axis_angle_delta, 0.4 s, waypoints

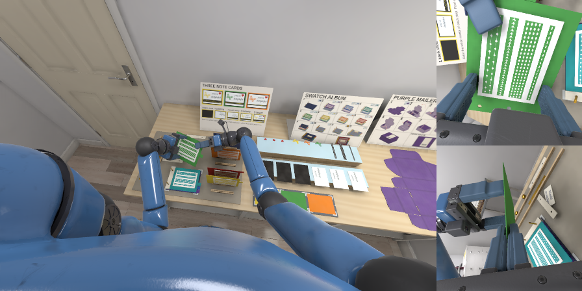R 495 192 200, -22 92 -33, 55 -16 -82, 5. L 482 284 182, 57 -21 -80, -77 22 -60, 94. Base. Head 11 57. Camera 99 14 860, 53 11 -84, 20 -98 0

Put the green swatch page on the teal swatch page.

right position: 0.0 0.0 0.0; gripper: 0.0
left position: 0.0 0.0 -0.1; rotation: 0.78 -0.48 0.40 0.1; gripper: 7.0
base: 0.0 0.0 0.0
head: -0.1 0.0
